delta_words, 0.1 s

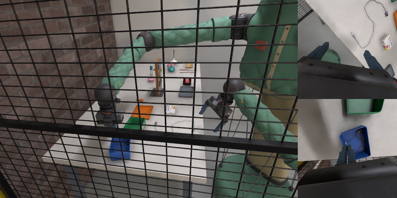R -201 534 686, 0 100 0, 100 0 -7, 5. L 260 548 769, -41 90 14, -38 -31 87, 110. Camera 621, -3 47 88, 100 7 0

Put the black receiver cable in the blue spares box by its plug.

R right 24 down 28 near 5 cw 6 close 5 L right 0 tipaway 0
